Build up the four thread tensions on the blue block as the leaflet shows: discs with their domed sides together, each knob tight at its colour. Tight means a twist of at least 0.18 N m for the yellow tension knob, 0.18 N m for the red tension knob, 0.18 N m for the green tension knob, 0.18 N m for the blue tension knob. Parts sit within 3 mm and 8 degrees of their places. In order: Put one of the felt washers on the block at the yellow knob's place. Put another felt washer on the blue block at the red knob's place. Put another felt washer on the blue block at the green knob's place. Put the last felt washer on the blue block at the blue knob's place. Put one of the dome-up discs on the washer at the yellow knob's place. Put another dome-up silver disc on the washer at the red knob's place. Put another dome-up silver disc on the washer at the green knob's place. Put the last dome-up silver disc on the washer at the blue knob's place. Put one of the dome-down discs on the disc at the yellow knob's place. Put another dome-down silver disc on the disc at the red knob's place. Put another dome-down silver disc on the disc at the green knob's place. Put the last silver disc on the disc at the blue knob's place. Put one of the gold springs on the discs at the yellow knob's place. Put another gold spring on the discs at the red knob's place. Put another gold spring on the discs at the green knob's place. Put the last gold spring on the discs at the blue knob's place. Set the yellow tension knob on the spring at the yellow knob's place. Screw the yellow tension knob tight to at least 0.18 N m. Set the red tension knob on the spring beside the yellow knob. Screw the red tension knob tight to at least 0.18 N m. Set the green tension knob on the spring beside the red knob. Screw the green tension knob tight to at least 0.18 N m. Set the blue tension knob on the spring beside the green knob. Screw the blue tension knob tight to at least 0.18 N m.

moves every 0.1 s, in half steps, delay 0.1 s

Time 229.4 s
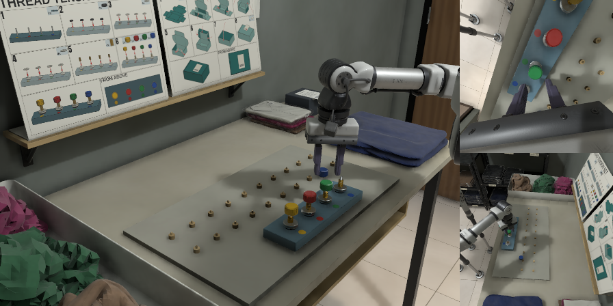C523 R558624503500600500401500490038e648573514

R510514571503386499500
R510518571502386501500
R510522571500386500500
R511522569501386498500
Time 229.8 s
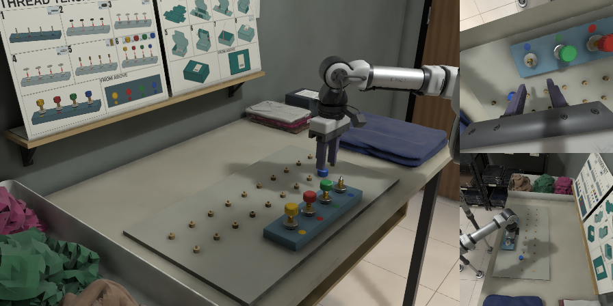C523 R560627518500600500442500419042e651575512

R509524568503386499500
R509524565502388501500
R510524559502388501500
R507522551503386499500
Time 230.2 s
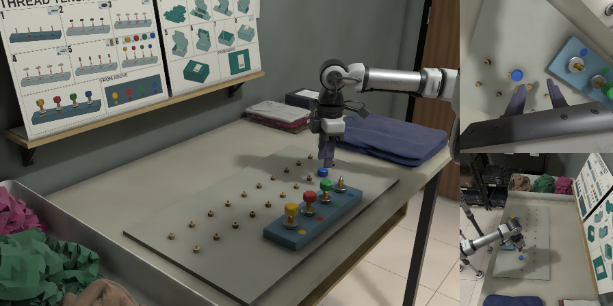C523 R562632533500600500522500402042e651576512

R505520541503386499500e494506503
R504516531501392498500e495508502
R503514520501418498500
R501510512500450500500
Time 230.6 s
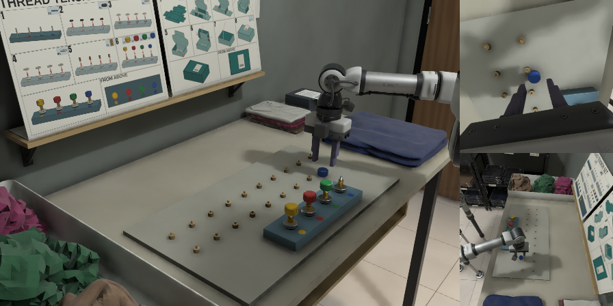C523 R564636543500600500590500457042e650577513

R500508504500478500500
hold
hold
R501510498
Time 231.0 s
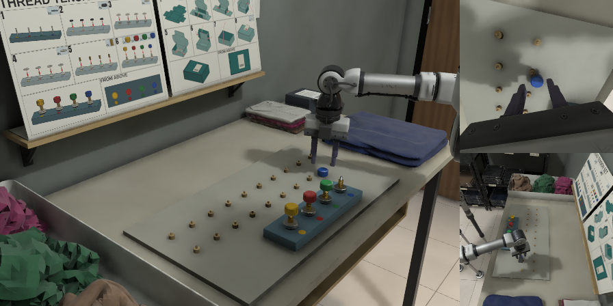C523 R564638544500600500596500472042e649577513

R501522498
R498528499
R498528499
R500522500
